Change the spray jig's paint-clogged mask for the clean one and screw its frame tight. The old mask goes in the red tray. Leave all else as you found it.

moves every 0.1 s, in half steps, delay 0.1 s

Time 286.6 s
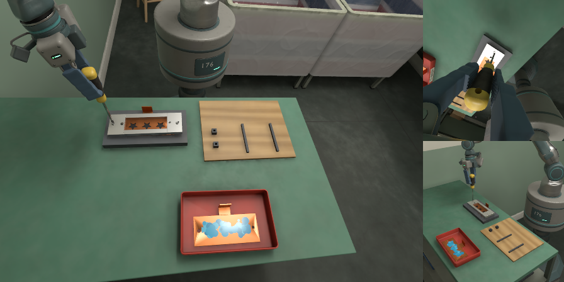C559 R438610347523597500465508593030e468504420

hold
hold
hold
hold
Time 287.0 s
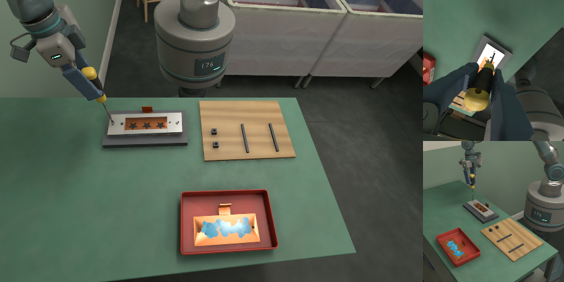C559 R438610347523597500465508593030e468504420

hold
hold
R501496503
R502488501
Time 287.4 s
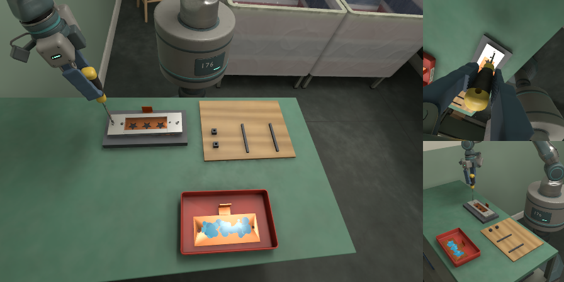C559 R438610347523597500465508593030e468504420

R502482501
R500482500
R500488500
hold
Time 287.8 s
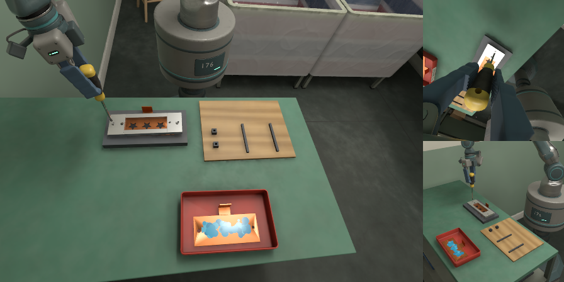C559 R438607347522597500465508593030e469504420

R501496503
hold
hold
hold
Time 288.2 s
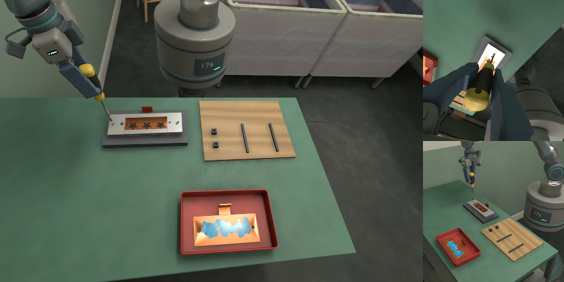C559 R438607346522597500465508593030e469504420

hold
hold
hold
hold
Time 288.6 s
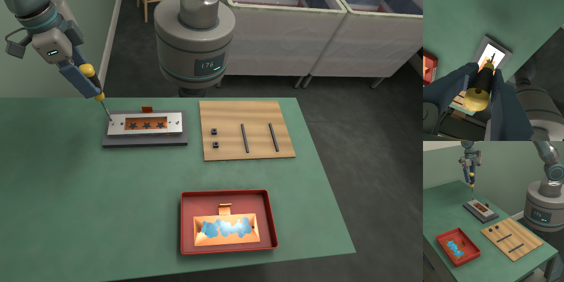C559 R438607346522597500465508593030e469504420

hold
hold
R500498504
R500504504
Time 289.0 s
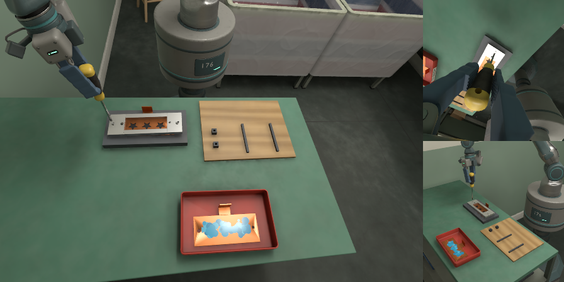C559 R438607347522597500465508593030e469504420

R501508503
R501508503501498498500
R501508503
R501508503
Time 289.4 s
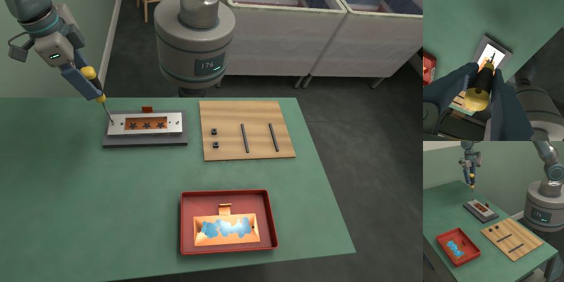C559 R438609347523597501464508593030e468504420

R501506503
R500506504
R501506503
R501496503
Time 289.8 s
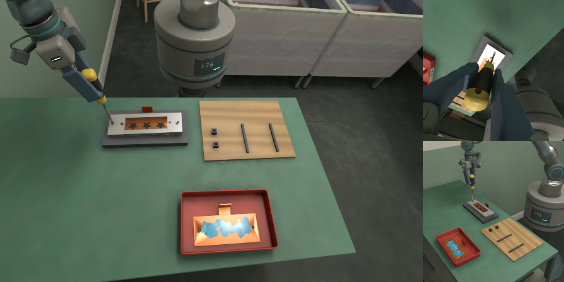C559 R438611347523597500464508593030e468505419

hold
hold
hold
hold
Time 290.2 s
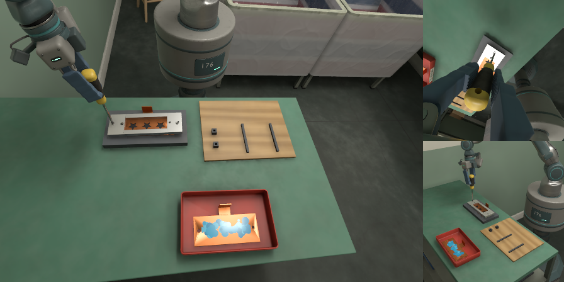C559 R438611347523597501464508593030e468505419

hold
hold
hold
hold
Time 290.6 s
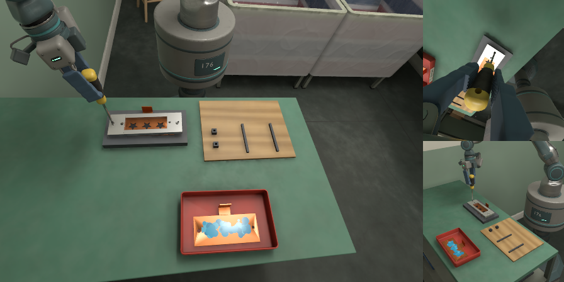C559 R438610347523597501464508593030e468505419

hold
hold
hold
hold
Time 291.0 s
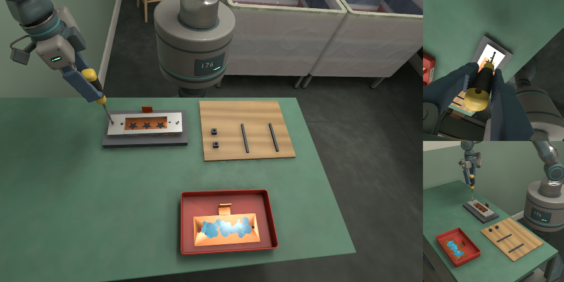C559 R438610347523597501464508593030e468505419

hold
hold
hold
hold
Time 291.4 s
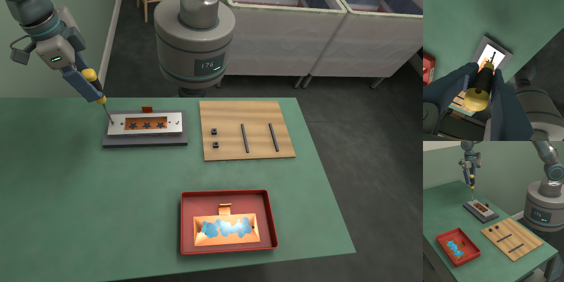C559 R438610347523597501464508593030e468505419

R509500510499550502500
R516504513499598502500
R520504513500616502500
R518504504504616498500
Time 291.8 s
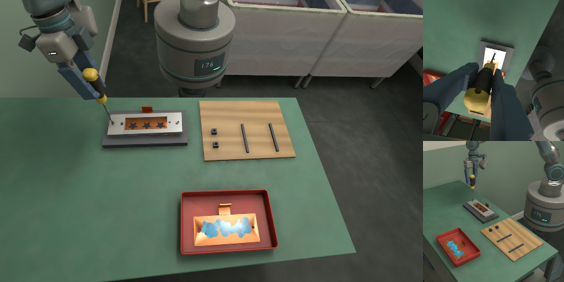C559 R440611348519597487510511599030e470501424

R518504498505614497500
R517504495505612496500
R515504494502604496500
R512504492501596496500
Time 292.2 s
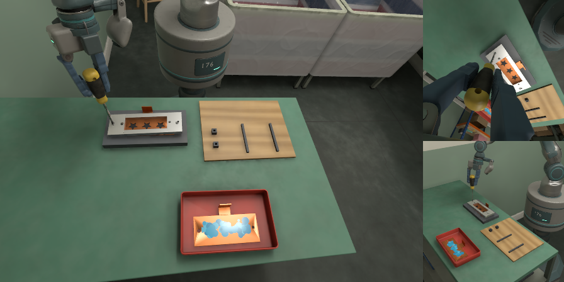C559 R443611346503597477581511557030e478495431

R510504492502594497500
R506504490501594496500
R504504489499594496500
R500504488498596496500
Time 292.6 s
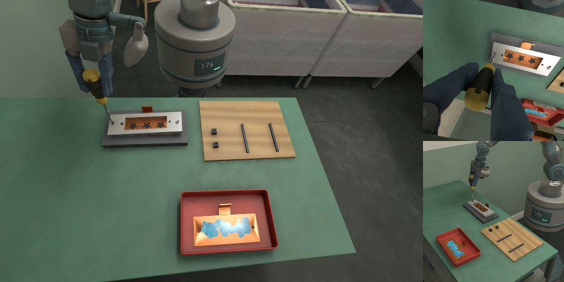C559 R445611344488597481599511491030e482495430

R498504488497596496500
R495504487497602497500
R500496504500492500490
R503496510501448502490
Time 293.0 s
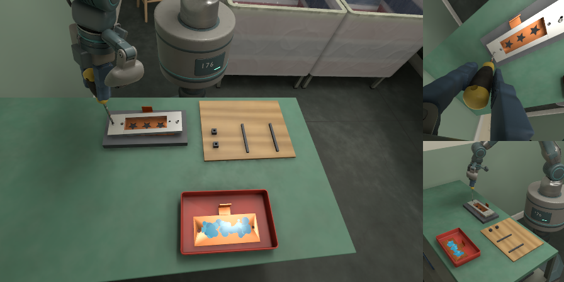C559 R444611341479597491574510434032e484497424

R501496512500470500490
hold
R501496502
hold
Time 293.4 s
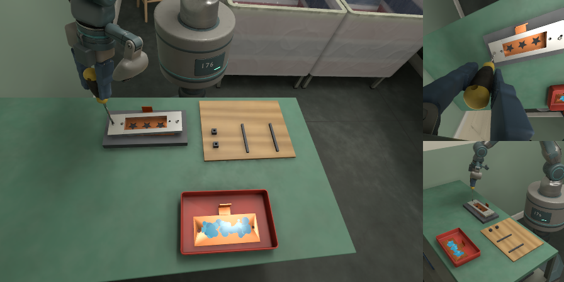C559 R444611342483598487588509453031e483496426

hold
hold
hold
hold
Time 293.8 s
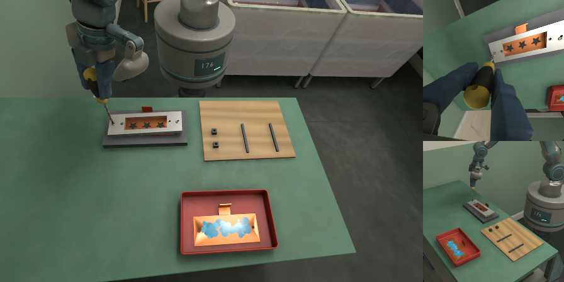C559 R444611342482597486588510453031e484496426

hold
hold
R499480503
R502464504501496502500
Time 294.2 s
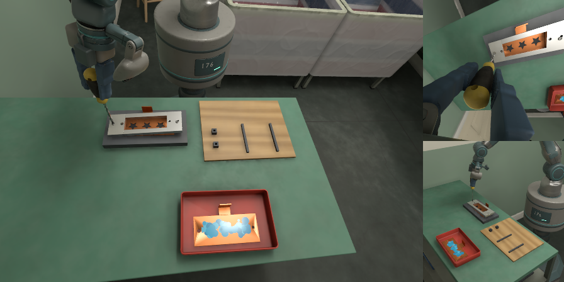C559 R444611342482598487588510453031e484496426

R511466508498480501500
R520478513498462501500
R528486519498442501500
R535490524499424498500
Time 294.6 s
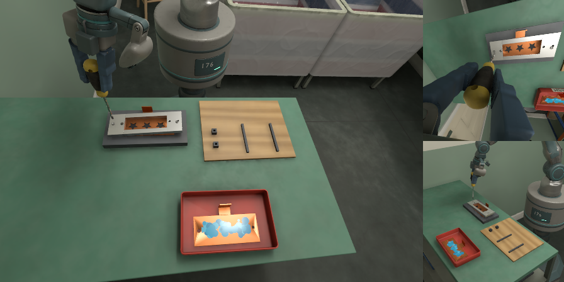C559 R447605344484597483596510472031e485494431

R536492528500412498500
R535490529498404498500
R535490529498400498500
R533490528499400497500
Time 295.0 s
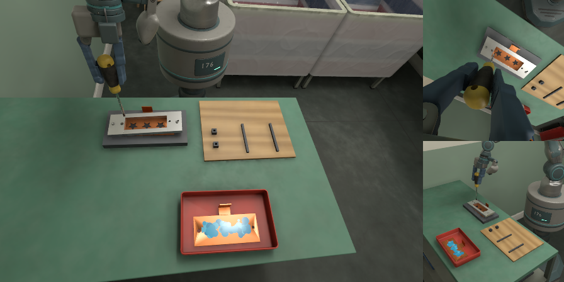C559 R455603349499597476592510538031e487490438

R538492523503406499500
R544492518505414504500
R564494516510430515500
R588498513514446527500
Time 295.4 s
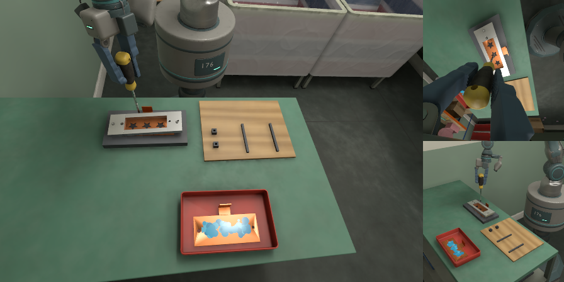C559 R463602353512598483548509587031e486490440

R612504512516462539500
R622512514517474547500
R626520517517480549500
R627526520514480550500
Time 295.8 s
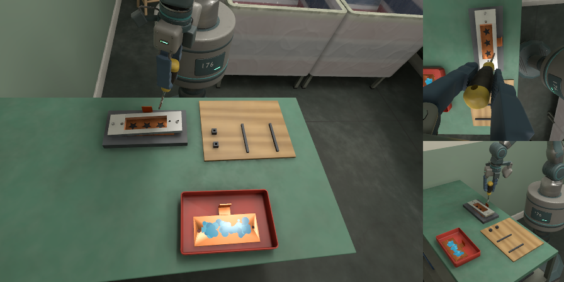C559 R488604356484599496521507598031e498489439

R625532523511480553500
R622536528509482553500
R619540533506482552500
R614546536505482552500
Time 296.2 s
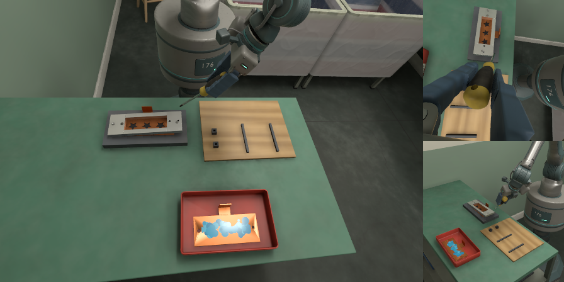C559 R515612361447585499505504600031e517495429

R608550540503482554500
R603554542501482554500
R595558544499482552500
R587560544497482552500
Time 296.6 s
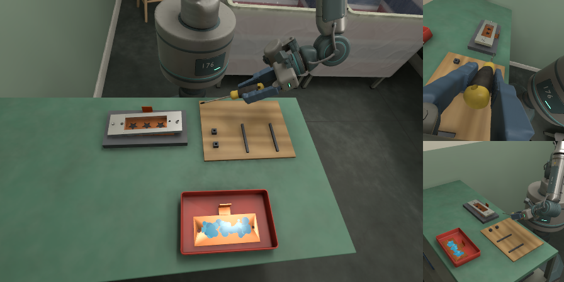C559 R539624370418556490490502599031e547511420

R567566537496486542500
R543572526496490530500
R518564513499494516500
R503552505
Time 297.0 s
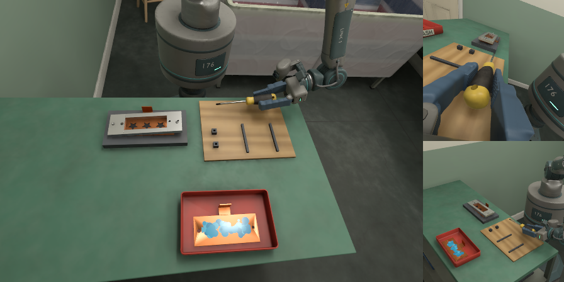C559 R553639377407530480480500598031e572536419

R496536501
R496524501
R498512500
R498502500500500500521
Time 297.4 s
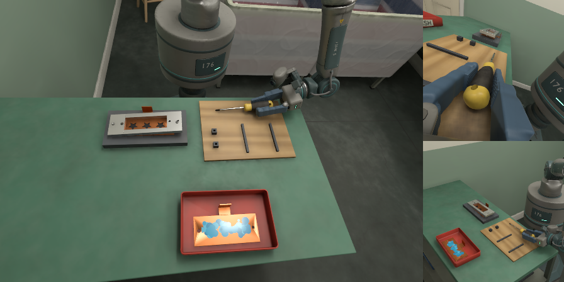C559 R553647377406529480479499598031e576544417

hold
hold
R498498501
hold
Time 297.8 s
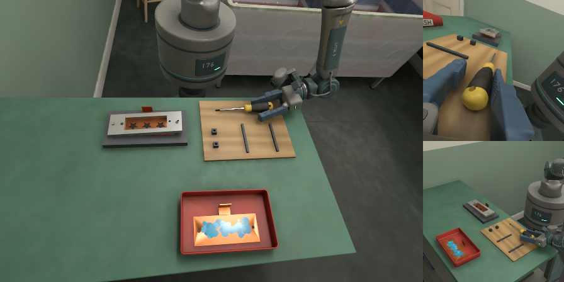C559 R553647377406529480479499598052e576545417

hold
hold
hold
R496498499
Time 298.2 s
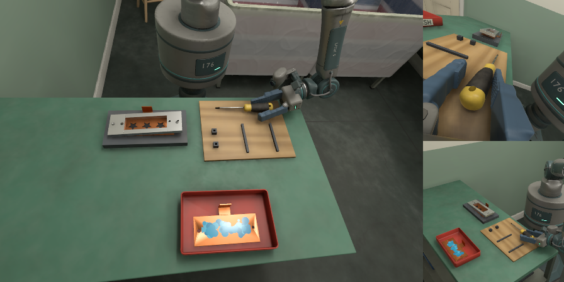C559 R553647377406529480479499598052e576545417

R494498499
hold
hold
hold
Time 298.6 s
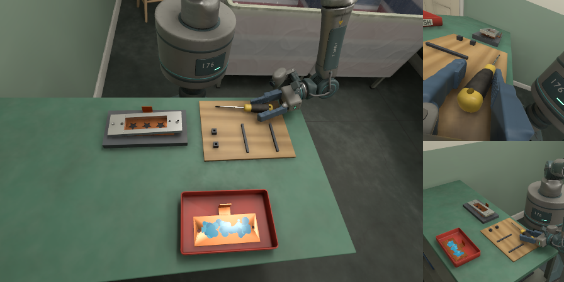C559 R552647377406529480479499598052e576545417

hold
hold
hold
hold
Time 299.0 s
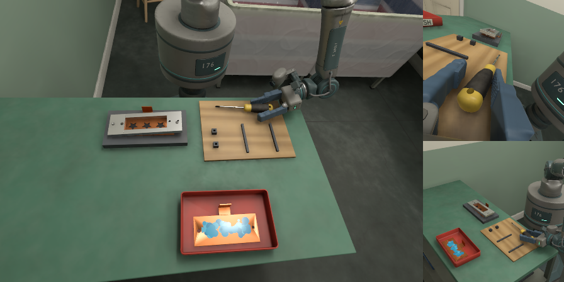C559 R552647377406529480479499598052e576545417

hold
hold
hold
R497484503
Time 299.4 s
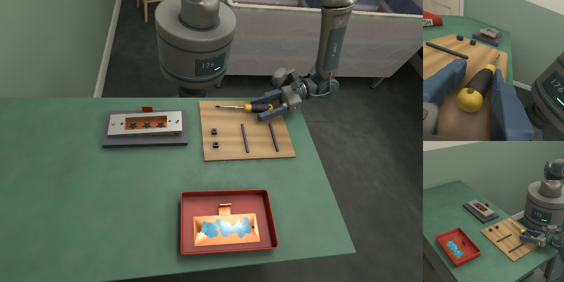C559 R552647377406529480479499598052e576545417

R497468505
R497448505
R492434500500498500496
R470430489500490502500
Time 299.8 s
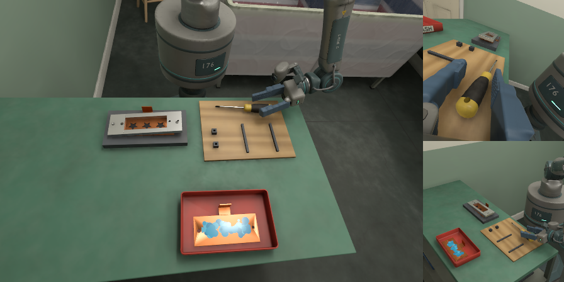C559 R552639377407529480479500598052e574540418

R442438475499482506490
R419462463496474507500
R407484455495468509495
R404494455497466509500
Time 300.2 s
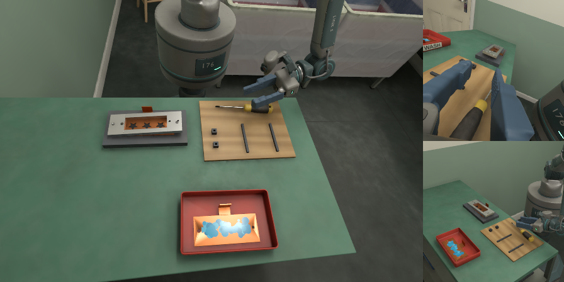C559 R539629371410525465464500593038e566528420

R404494455496464509494
R402494454495464509500
R402494456495464509495
R403494456494464508500
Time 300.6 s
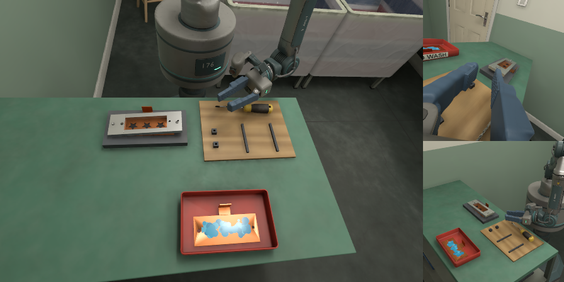C559 R518628361420518442441500581027e557524414

R405494457493464508494
R406496455493466507500
R407496457492466506496
R419500465493468505500
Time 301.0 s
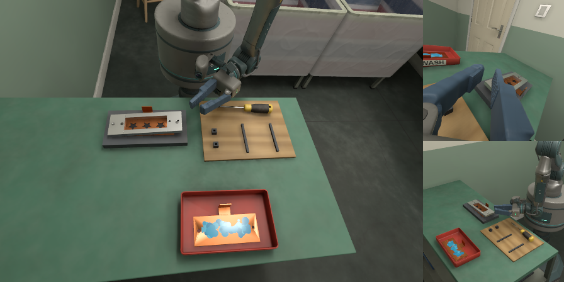C559 R498626351437510423422499563017e542525401

R433506472493474504500
R459520485495484503500
R482532495
R496534500498498501500
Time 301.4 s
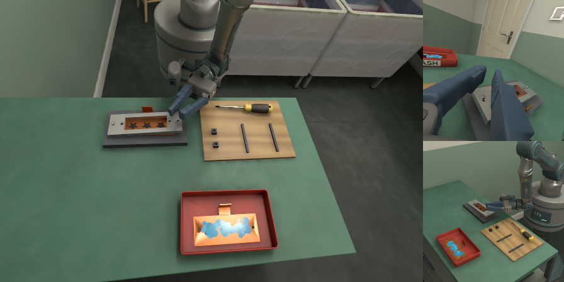C559 R485630345450506414413499550016e522531388

R499528503
R499516503
hold
hold
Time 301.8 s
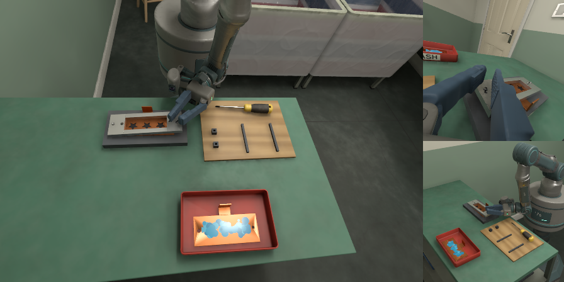C559 R485635345451505413413499549016e521539384

hold
hold
hold
R503496503
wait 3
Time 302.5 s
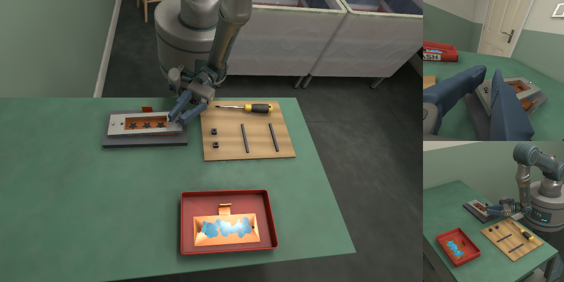C559 R485635345450505413413499550016e522539384

R501500502
R502502499499500498500
R502502499
R501504502
R501504502
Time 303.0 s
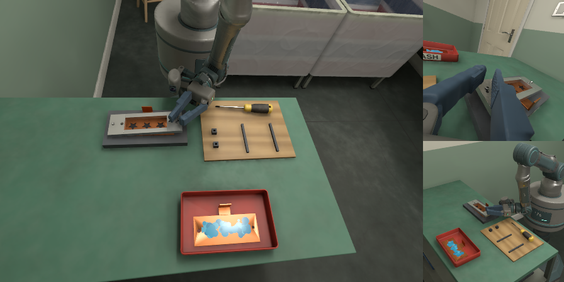C559 R486635345451506413413500550016e522539384

R501504502
R501504502
R499504503
R499504503
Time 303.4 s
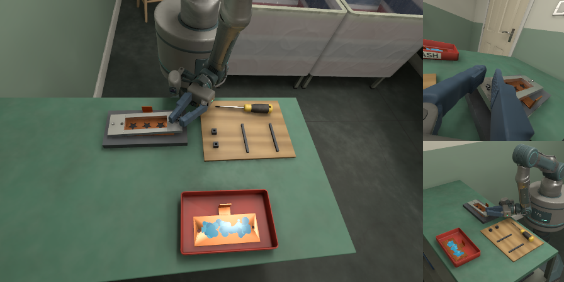C559 R486637345451506413413500550016e522541383

R499504503
R501504502
R501504502
R501504502
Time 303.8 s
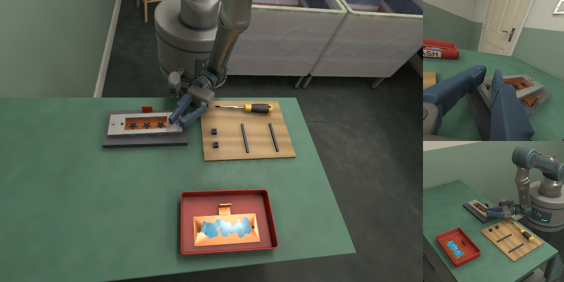C559 R486638345451506413413500550016e522542382

R499506503
R501498502
hold
hold
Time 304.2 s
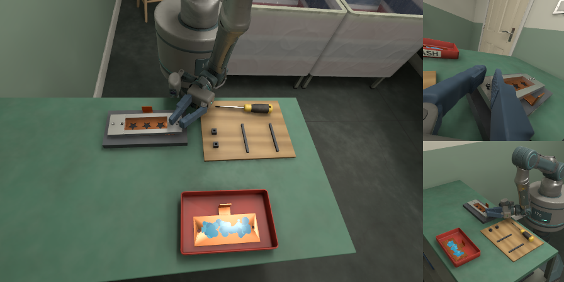C559 R486639345451505413413501550016e522543382

R499498503
hold
hold
hold
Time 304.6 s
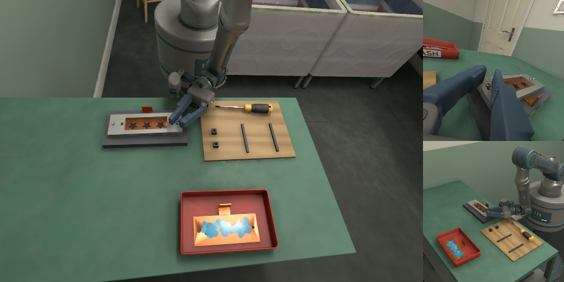C559 R486639345451506413413501550016e522543382

hold
hold
hold
hold
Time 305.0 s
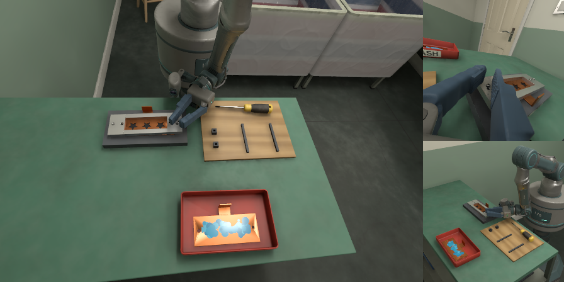C559 R486639345451506413413501550016e522543382

hold
hold
R499500503
R499502503
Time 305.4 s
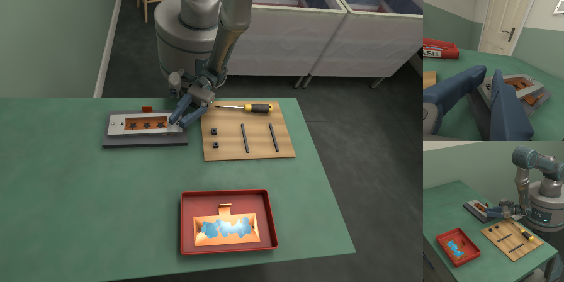C559 R486639345451506413413501550016e522543382

hold
R499504503
R499506503
R500506503
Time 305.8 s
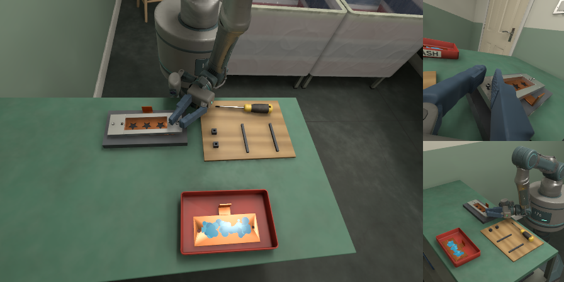C559 R486639345451505413413501550016e522543382

R500508503
R500510503
R500498503500500500500
R500498503501500501500
